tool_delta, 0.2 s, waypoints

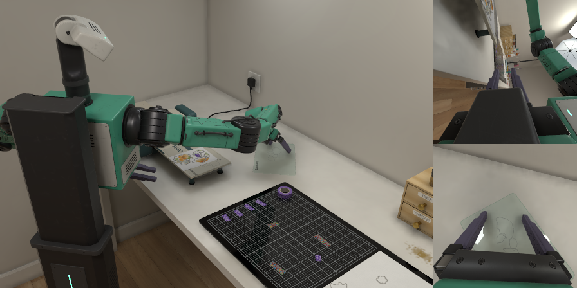R 241 824 1465, 46 76 46, 71 0 -71, 80. L -210 764 1174, 96 5 -26, 4 -100 -5, 25. Camera 841, 0 49 87, 100 0 0

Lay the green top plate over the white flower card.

R487502500495495505501 L484497489500488498500
